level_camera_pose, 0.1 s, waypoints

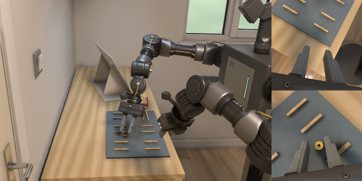R -19 618 1072, -24 82 -52, -91 0 42, 29. L 131 507 867, -23 82 52, 91 -1 40, 28. Base. Camera 1483, 1 37 93, 100 -4 0
R495655518476582448409500542029 L533627467477582552591499540028 B500500500

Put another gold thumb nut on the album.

R495660518477582448409500542029 L533627467477582552591499541028 B499500501
